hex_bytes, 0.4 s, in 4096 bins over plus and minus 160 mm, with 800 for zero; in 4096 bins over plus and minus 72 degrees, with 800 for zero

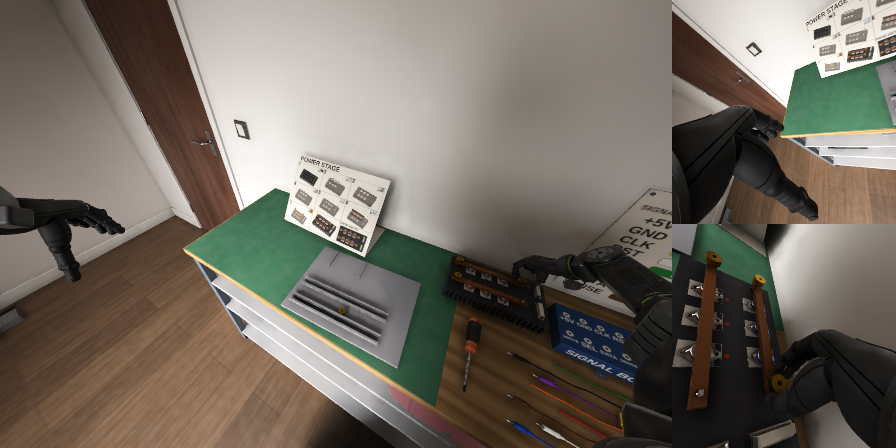R 579 583 414, -1 100 0, -39 0 92, 25, tips 12 20 105, 20 58 105, 5 58 105, -9 34 55, -18 33 50. L -377 260 241, 0 100 0, 13 0 -99, 81, tips 13 10 103, 18 -89 104, 3 -90 105, -11 -90 102, -24 -88 86. Base. Camera 664, 0 65 76, 100 0 0

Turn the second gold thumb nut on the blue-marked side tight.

7F97FE7FF800800800D828028638008007B78018007A48098008008008008008008008047FF800800800000800800800800800800800800800800800800800800800800800800
